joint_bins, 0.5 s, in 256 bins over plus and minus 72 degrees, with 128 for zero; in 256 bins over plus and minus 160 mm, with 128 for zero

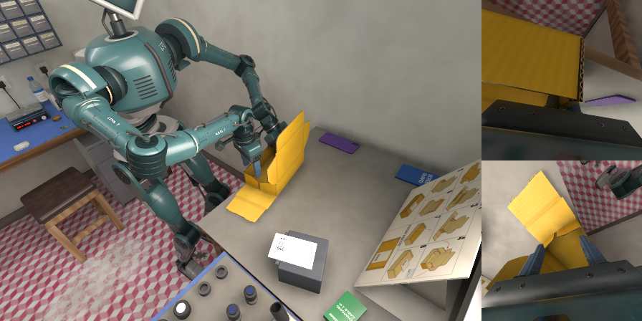R joints 78 16 -97 93 75 -78 21, 435 -1 111, 6 3 -100, -86 52 -4, 68. L joints 36 49 -69 105 18 -55 61, 499 209 31, 62 -8 -78, 12 99 0, 9. Torso joints 430. Base. Camera 792 -579 729, -43 63 -65, 87 47 -12

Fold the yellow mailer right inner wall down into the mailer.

128 141 125 151 109 130 154 91 128 128 128 128 128 128 128 0 128 128 128 128
